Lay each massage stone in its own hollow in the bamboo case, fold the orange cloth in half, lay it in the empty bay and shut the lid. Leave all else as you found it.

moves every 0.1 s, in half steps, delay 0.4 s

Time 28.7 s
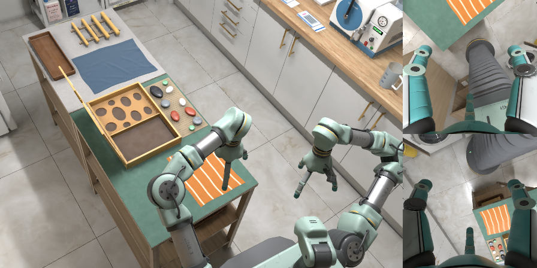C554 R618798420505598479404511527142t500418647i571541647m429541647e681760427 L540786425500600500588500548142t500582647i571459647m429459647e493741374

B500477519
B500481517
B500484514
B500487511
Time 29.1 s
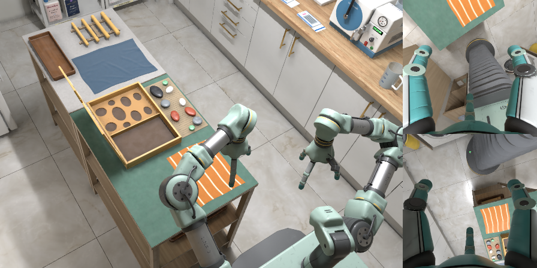C554 R621798430507598480402511519142t500418647i571541647m429541647e684760441 L543786428500600500583500555142t500582647i571459647m429459647e501741373

B500490508
B500493506
hold
B500498501
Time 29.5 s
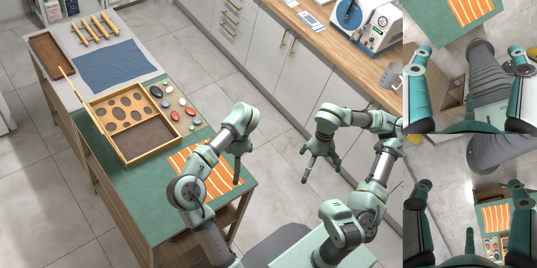C554 R623798435508598480402511514142t500418647i571541647m429541647e685760450 L546786430500600500581500559142t500582647i571459647m429459647e506741373

B500497502
B500494505
B500490508
B500486511
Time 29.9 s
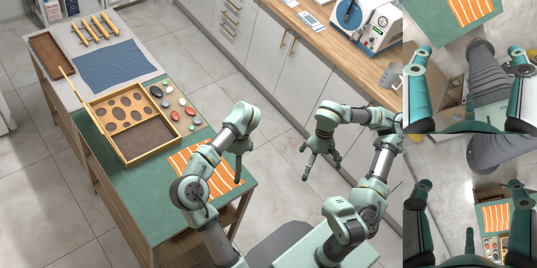C554 R624798438508598480401511512142t500418647i571541647m429541647e686760454 L546786431500600500579500561142t500582647i571459647m429459647e508741373

B501483514
B501480517
B500477519
B500475522
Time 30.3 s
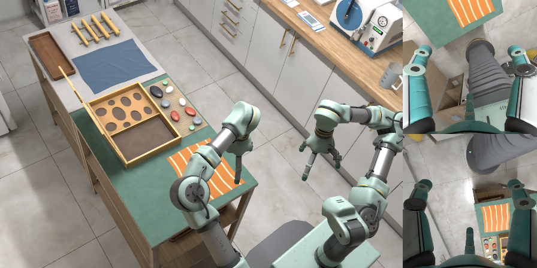C554 R624798439509598481401511511142t500418647i571541647m429541647e687760456 L546786431500600500579500562142t500582647i571459647m429459647e509741374

B501472524
B501468526
B501465529
B501463532
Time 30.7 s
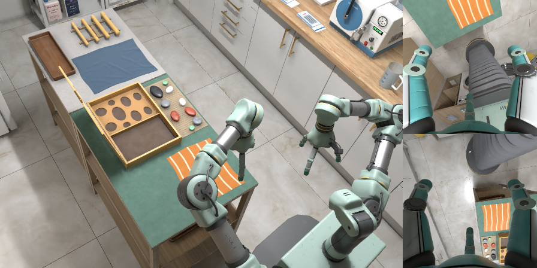C554 R626798446509598481401511506142t500418647i571541647m429541647e687760465 L549786434500600500576500565142t500582647i571459647m429459647e514741374

B501460533
B501457535
B502455538
B502453540
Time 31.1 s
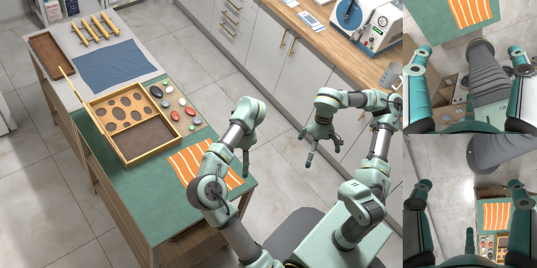C554 R627798454511598482401511498142t500418647i571541647m429541647e687760479 L551786437500600500570500571142t500582647i571459647m429459647e522741375

B502450542
B502448543
B502446545
B502444546
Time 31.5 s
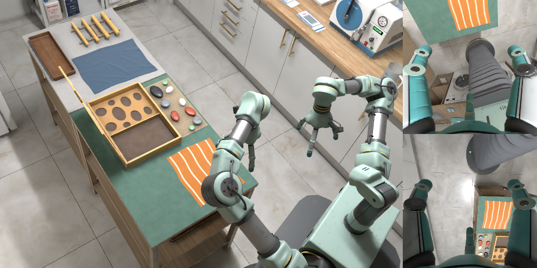C554 R629798468513598483401511488142t500418647i571541647m429541647e685760499 L555786442500600500562500578142t500582647i571459647m429459647e532741378

B502443548
B503441549
B503440551
B503438552
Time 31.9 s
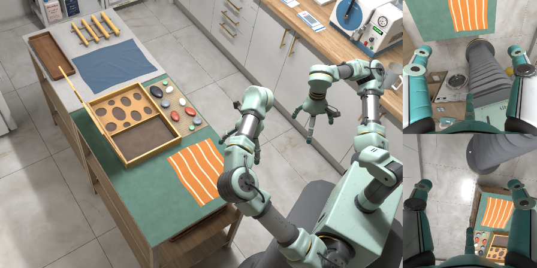C554 R628798484515598485404511475142t500418647i571541647m429541647e680760522 L558786449500600500552500585142t500582647i571459647m429459647e543741382

B503438552
B503437553
B503436554
B503435554
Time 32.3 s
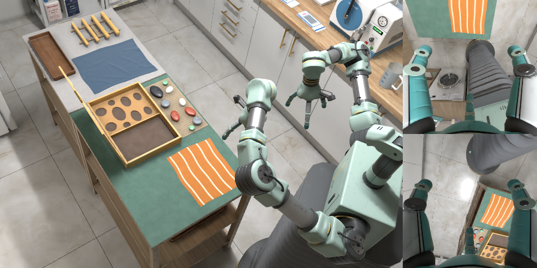C554 R625798502517598487408511462142t500418647i571541647m429541647e671760547 L561786457500600500539500592142t500582647i571459647m429459647e556741389

B503435554
B503434555
B503434555
B504435555
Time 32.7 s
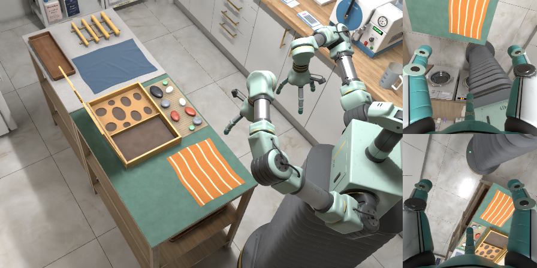C554 R619798521519598490415511448142t500418647i571541647m429541647e657760572 L562786467500600500524500597142t500582647i571459647m429459647e568741398

B504435554
B503435554
B503436554
B503437553
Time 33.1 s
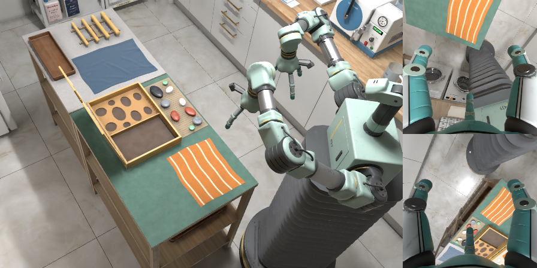C554 R609798539520598493425511435142t500418647i571541647m429541647e638760596 L563786477500600500508500600142t500582647i571459647m429459647e580741410

B503437552
B503438551
B503440551
B503442549
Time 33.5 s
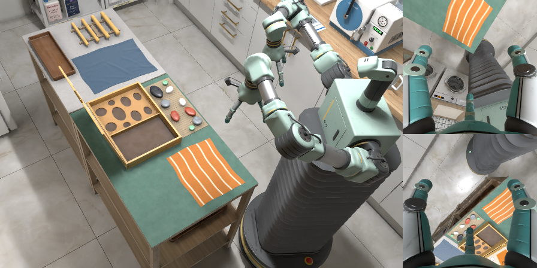C554 R597798555521598496437511423142t500418647i571541647m429541647e616760616 L561786486500600500492500600142t500582647i571459647m429459647e588741422

B502443548
B502444547
B502446545
B502448543
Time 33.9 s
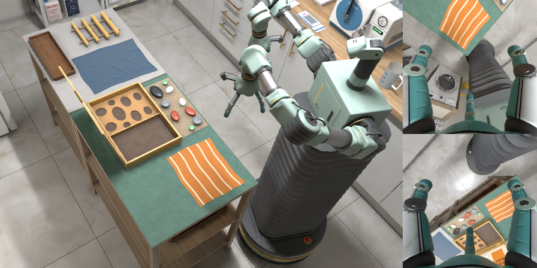C554 R583798569521598500449511415142t500418647i571541647m429541647e593760632 L558786495500600500477500597142t500582647i571459647m429459647e595741436

B502451541
B502453540
B502455538
B502457536
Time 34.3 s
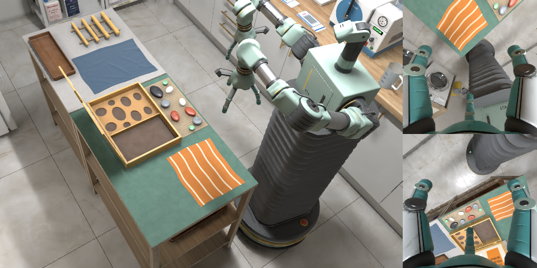C554 R569798579521598503462511408142t500418647i571541647m429541647e570760642 L554786502500600500463500593142t500582647i571459647m429459647e599741449

B501460533
B501463531
B501465529
B501468527
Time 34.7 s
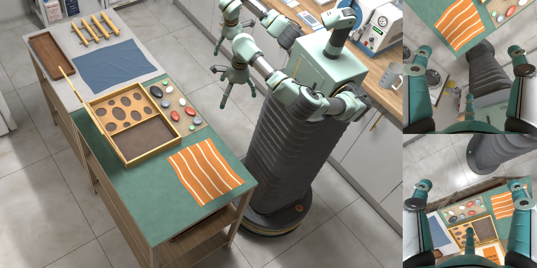C554 R555798586521598505473511404142t500418647i571541647m429541647e549760649 L550786508500600500452500588142t500582647i571459647m429459647e601741461

B500471524
B500475521
B500478519
B501481516
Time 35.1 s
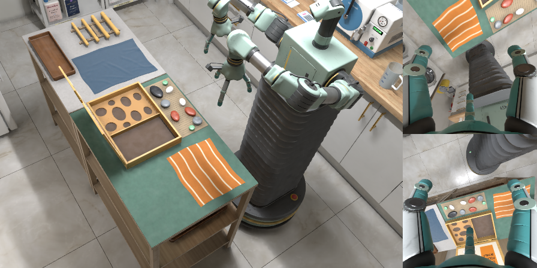C554 R544798590520598507482511402142t500418647i571541647m429541647e532760653 L546786512500600500444500583142t500582647i571459647m429459647e602741470

B500483514
B500487511
B500490508
B500494505
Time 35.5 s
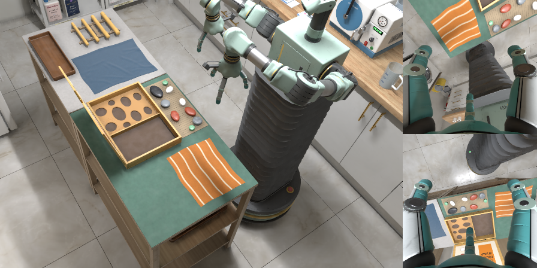C554 R536798593520598508488511401142t500418647i571541647m429541647e520760654 L544786515500600500439500579142t500582647i571459647m429459647e602741476

hold
hold
hold
B499497503
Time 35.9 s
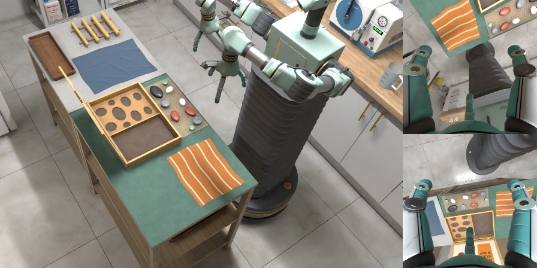C554 R532798594519598509492511401142t500418647i571541647m429541647e514760655 L542786516500600500436500577142t500582647i571459647m429459647e601741480

B498489511
B496479521
B494469530
B492460537
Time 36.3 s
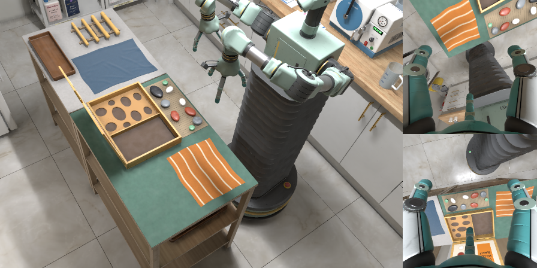C554 R532798593519598509492511401142t500418647i571541647m429541647e513760655 L542786516500600500436500577142t500582647i571459647m429459647e601741480

B491453544
B490448550
B490445553
B490444554
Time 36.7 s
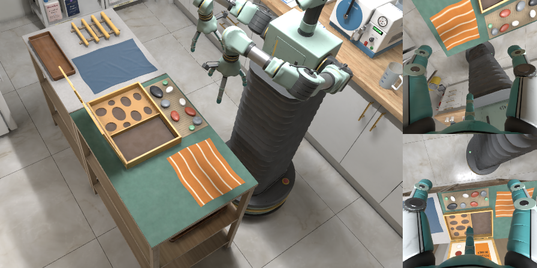C554 R528798594518598510498511401142t500418647i571541647m429541647e506760656 L543786517500600500432499573142t500582647i571459647m429459647e603741486

B490444554
B490446552
B491450548
B492457542
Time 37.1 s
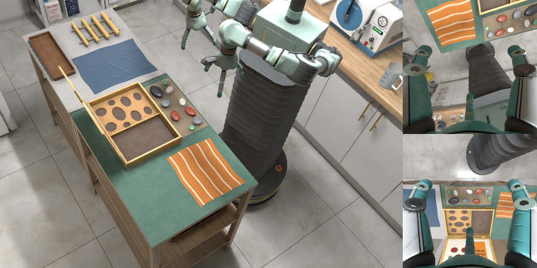C554 R516798599517598512512511401142t500418647i571541647m429541647e485760655 L541786525500600500422500563142t500582647i571459647m429459647e605741501

B493464535
B495473526
B497483516
B498493507
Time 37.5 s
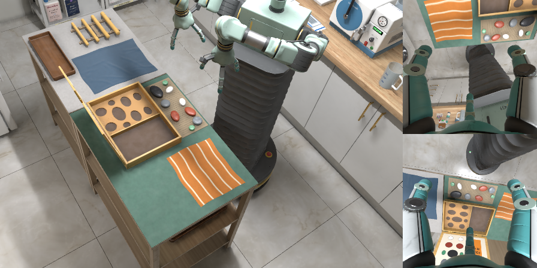C554 R502798600515598515527511404142t500418647i571541647m429541647e464760651 L538786531500600500413500550142t500582647i571459647m429459647e606741517

hold
hold
hold
hold
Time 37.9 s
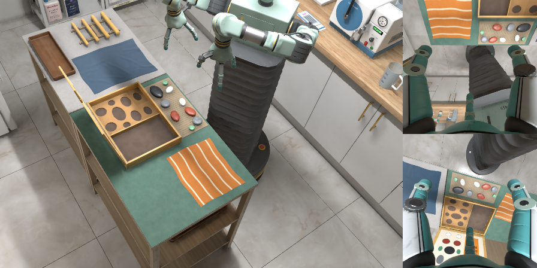C554 R494798600514598516534511407142t500418647i571541647m429541647e452760647 L536786534500600500410500543142t500582647i571459647m429459647e606741525

hold
hold
hold
hold
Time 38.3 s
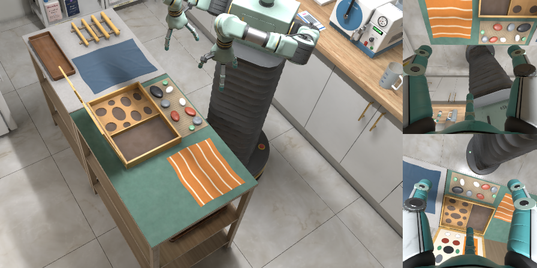C554 R496798599513598516535511407142t500418647i571541647m429541647e452760647 L538786533500600500410500543142t500582647i571459647m429459647e606741526

hold
hold
hold
hold
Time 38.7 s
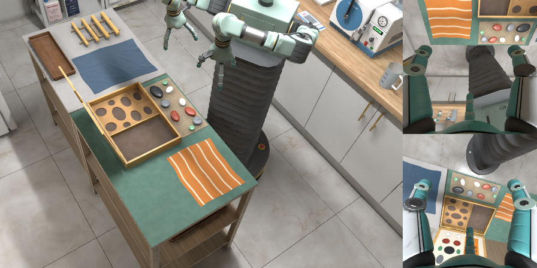C554 R494798600514598516535511407142t500418647i571541647m429541647e452760648 L536786534500600500410500543142t500582647i571459647m429459647e605741526

R510526492498494500500t500508500i493496500m507496500 L520502501500506500500t500492500i493504500m507504500
R521556481496486502500t500512500i490494500m510494500 L540506499500512500500t500488500i489506500m511506500
R531588467494478502500t500511500i490495500m510495500 L562510496500518500500t500489500i490506500m510506500
R537604459492474504500t500508499i491495499m509495499 L574514495500522500500t500492500i491505500m509505500
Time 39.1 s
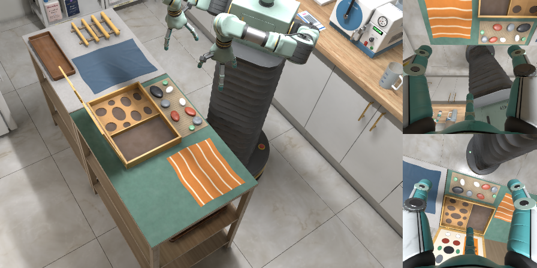C554 R495798599514598516535511407142t500418647i571541647m429541647e452760647 L537786534500600500410500543142t500582647i571459647m429459647e606741526

R540614457492472502500t500506500i491495500m509495500 L580516495500524500500t500494500i490506500m510506500
R539620459492472502500t500505500i491494500m509494500 L582516497500524500500t500495500i490506500m510506500
R539620459492470502500t500506500i490494500m510494500 L582516499500524500500t500494500i491505500m509505500
R537620459490470502500t500507500i490494500m510494500e505548430 L582516499500526500500t500493500i490506500m510506500
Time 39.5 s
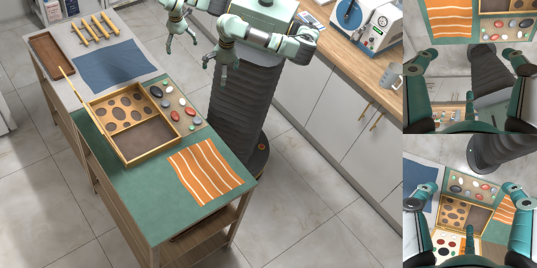C554 R497806597512598516541509409125t500429647i561535647m439535647e451763644 L541787534500600500412500548125t500571647i561465647m439465647e610742524

R539620459490470502500t500508500i490494500m510494500 L582516499502526500500t500492500i490506500m510506500
R539620459490470502500t500508500i490494500m510494500 L584516497502526498500t500492500i496502500m504502500
R539620459490470504500t500508500i495497500m505497500 L584516495500526498500t500491500i496502500m504502500
R540620457490472504500t500508500i496498500m504498500 L582516495500526500500t500491500i497502500m503502500
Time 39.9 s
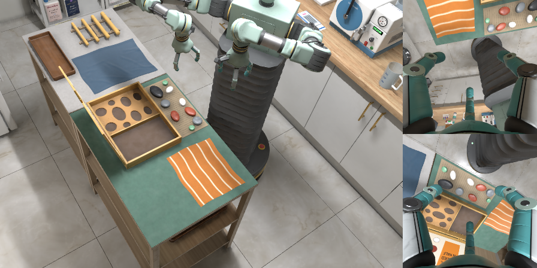C554 R503827589508599513555507417103t500437647i550529647m450529647e451771633 L555790533500600499420500560103t500563647i550471647m450471647e623743519

R538620457490472504500t500508500i497498500m503498500 L582516497500526500500t500496500i499500500m501500500
R538620457492472502500t500502499i496498499m504498499e528568431 L582516497500524500500t500495499i489507498m511507498
R540620457492470502500t500511498i484491496m516491496 L582516497500524498500t500497500i499501500m501501500
R542618455490470502500t500505500i499500500m501500500 L582516497500524498500t500492499i492505499m508505499
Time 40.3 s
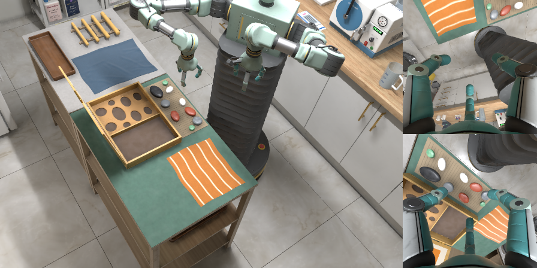C554 R509848582505599510569504428079t500447647i539522647m461522647e453780620 L568793532500600500430500571084t500553647i542476647m458476647e636746517

R546612450490470504500t500504501 L580516499500526500500t500499500i504498500m496498500
R548600446490472504500 L574516499500524500500
R546580448494478502500 L566512498500520500500
R540558453494486502500 L554510500500516498500
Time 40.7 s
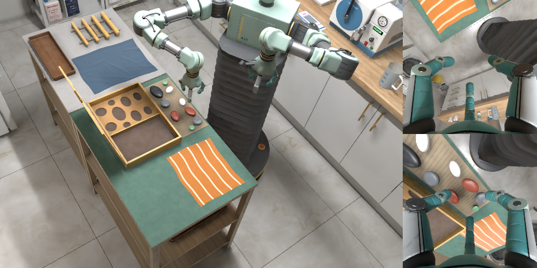C554 R515869574502600506580502440064t500455646i533519646m467519646e457792608 L582796531500600500441500581068t500546647i535480646m465480646e650748516

R525532471 L534506501
L516502503500506500500
L502498504500502500500
hold
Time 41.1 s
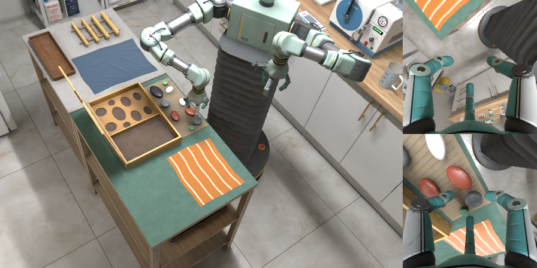C554 R523887565500600501589501454065t500459647i535520647m465520647e465804597 L595799530500600500453500588072t500545646i538478646m462478646e663751518

hold
hold
L502498502
hold
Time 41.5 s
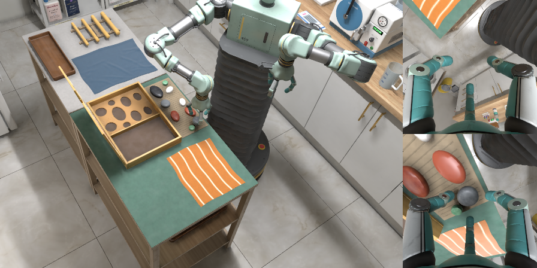C554 R526891561500600500590500457066t500459647i535521647m465521647e469808593 L599800530500600500458500591073t500545646i539478646m461478646e667752519

R502496504 L504496504
hold
hold
R500496502
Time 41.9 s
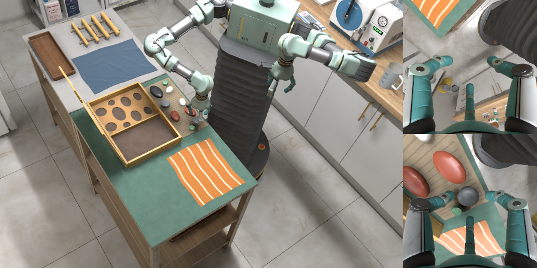C554 R526891561500600500590500457066t500459647i535521647m465521647e469808593 L599800530500600500458500591073t500545646i539478646m461478646e667752519

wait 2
R500512502
R498526502502500498500e504512500
R498536502
R496536502
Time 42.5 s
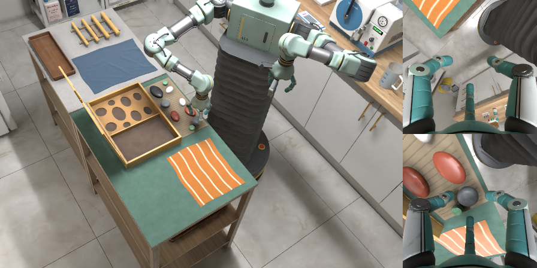C554 R526891561500600500590500457066t500459647i535521647m465521647e469808593 L599800530500600500458500591073t500545646i539478646m461478646e667752519

R498530502
R498522502
hold
R500504502
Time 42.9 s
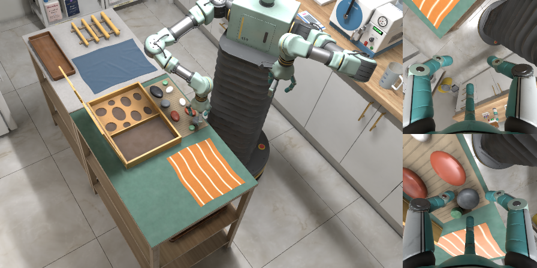C554 R526894561500600501590500457066t500459647i535521647m465521647e469809593 L599800530500600500458500591073t500545646i539478646m461478646e667752519

hold
Rt500505500i496498500m503498500
Rt500512500i490494500m510494500
Rt500504499i495497499m505497499
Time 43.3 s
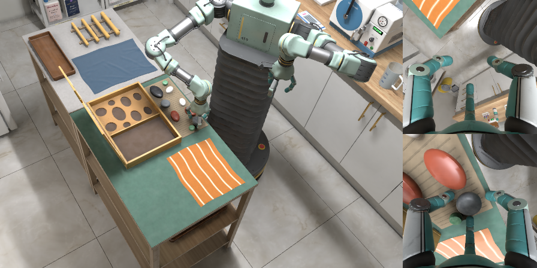C554 R525899561501600501590500457066t500459647i535521647m465521647e470812594 L599800530500600500458500591073t500545646i539478646m461478646e667752519

Rt500502500i498499500m502499500
Rt500502500i499499500m501499500
Rt500507499i494496499m507496499
Rt500511497i488493496m512493496
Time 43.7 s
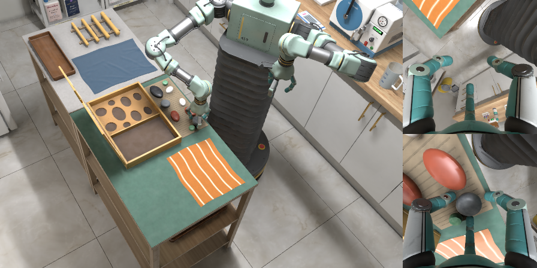C554 R525899561500600501590500457057t500464647i532519647m468519647e470812594 L599800530500600500458500591073t500545646i539478646m461478646e667752519

Rt500512496i487492495m514491495
R498494502
R486472499
R470446497
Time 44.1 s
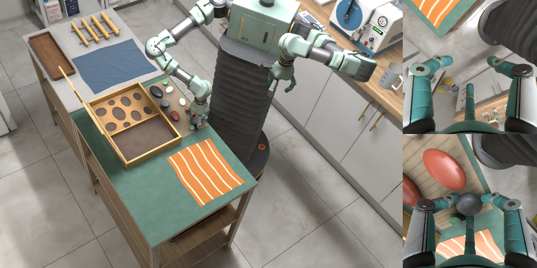C554 R525899561500600501590500457048t500468647i527516646m472517646e470812594 L599800530500600500458500591073t500545646i539478646m461478646e667752519

R440430492498500502500i488494496
R414430489
R390442486498500504500e454434548
R379452484496500506500
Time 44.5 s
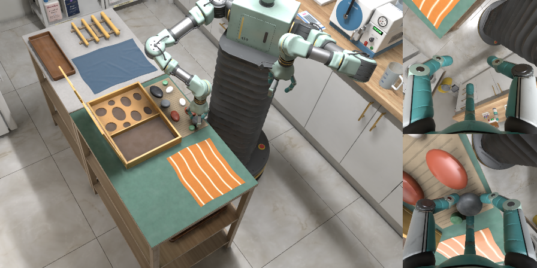C554 R524897561500600501590500457046t500469646i526515646m473516646e470812594 L599800530500600500458500591073t500545646i539478646m461478646e667752519

R375464481496500506500
R373472481496500506500
R371482481496500506500
R371488481496500506500
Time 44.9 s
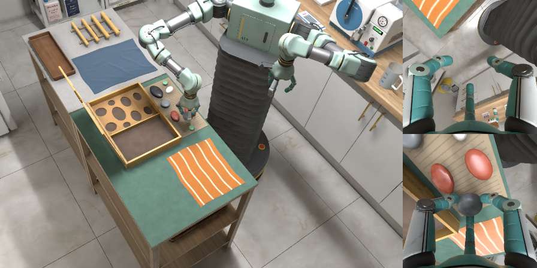C554 R509887558499600499590501457046t500469646i526515646m472516646e463802601 L599800530500600500458500591073t500545646i539478646m461478646e667752519

R371494481496500506500
R371496481496500506500
R369496481496500508500
R371496481496500508500
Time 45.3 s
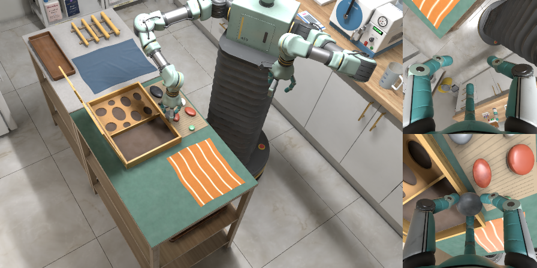C554 R487883555496600497590502457046t500469646i526515646m472516646e457795610 L599800530500600500458500591073t500545646i539478646m461478646e667752519

R371498483496500508500e500498498
R371500483496500506500
R371502481496500506500
R373504481496500506500
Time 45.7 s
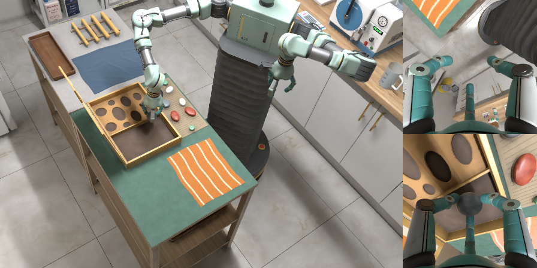C554 R465883551493600495590504457046t500469646i526515646m472516646e454794616 L599800530500600500458500591073t500545646i539478646m461478646e667752519

R375508481496500508500
R379510484496500508500
R398510486
R420508489
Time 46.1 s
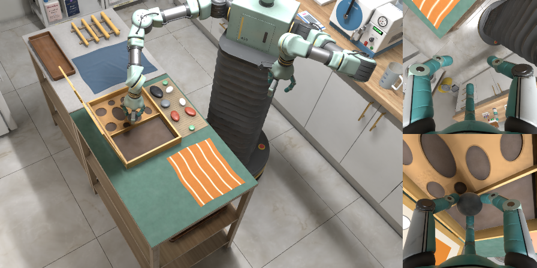C554 R442884548490599493590506457046t500469646i526515646m472516646e454794616 L599800530500600500458500591073t500545646i539478646m461478646e667752519

R454502494
R480498499
hold
R502496504498500502500
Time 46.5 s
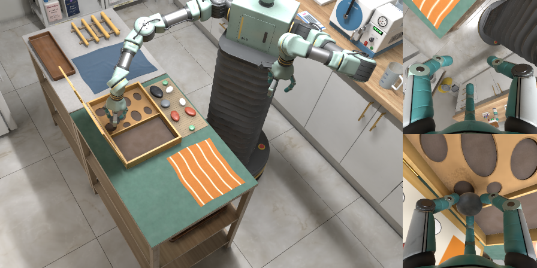C554 R422886544487599491590508457046t500469646i526515646m472516646e457799610 L599800530500600500458500591073t500545646i539478646m461478646e667752519

hold
R504496502t500510497m513490495
hold
hold
